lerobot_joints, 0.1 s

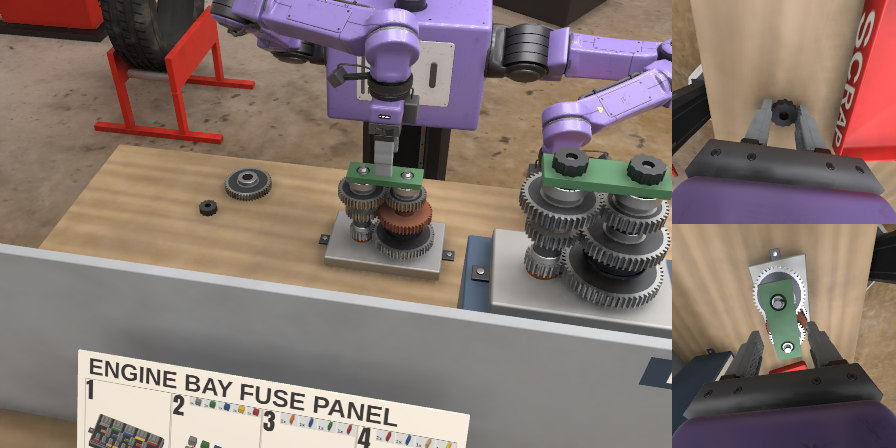R joints 128 12 76 79 -16 -113 11, 477 6 1009, 0 0 -100, -100 2 0, 62. L joints 141 86 40 136 -53 -108 -9, 357 303 814, 0 0 -100, 100 -3 0, 34. Torso joints 597. Base. Camera 1388 95 1662, -74 -14 -66, -18 98 -1
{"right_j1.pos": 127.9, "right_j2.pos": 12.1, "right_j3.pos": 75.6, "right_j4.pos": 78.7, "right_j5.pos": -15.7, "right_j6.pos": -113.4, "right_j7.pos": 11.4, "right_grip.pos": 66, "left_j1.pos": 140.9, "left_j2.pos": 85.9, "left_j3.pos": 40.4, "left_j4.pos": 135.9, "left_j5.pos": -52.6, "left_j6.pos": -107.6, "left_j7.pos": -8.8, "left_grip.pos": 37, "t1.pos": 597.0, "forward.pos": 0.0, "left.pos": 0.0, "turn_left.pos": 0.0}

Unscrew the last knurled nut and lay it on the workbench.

{"right_j1.pos": 127.5, "right_j2.pos": 12.3, "right_j3.pos": 75.5, "right_j4.pos": 79.3, "right_j5.pos": -16.5, "right_j6.pos": -112.6, "right_j7.pos": 11.2, "right_grip.pos": 66, "left_j1.pos": 140.9, "left_j2.pos": 86.0, "left_j3.pos": 40.4, "left_j4.pos": 135.9, "left_j5.pos": -52.7, "left_j6.pos": -107.5, "left_j7.pos": -8.9, "left_grip.pos": 26, "t1.pos": 596.9, "forward.pos": 0.0, "left.pos": 0.0, "turn_left.pos": 0.0}
